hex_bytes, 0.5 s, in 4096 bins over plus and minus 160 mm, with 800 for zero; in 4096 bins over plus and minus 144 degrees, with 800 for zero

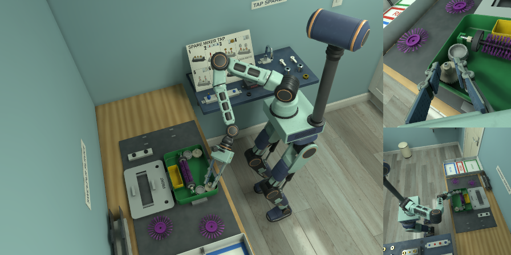R -47 1417 887, -45 59 -67, -83 0 56, 32. Base. Camera 1490, -8 74 66, 99 10 0

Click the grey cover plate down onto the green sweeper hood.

8E68207657FD800802C49800800800
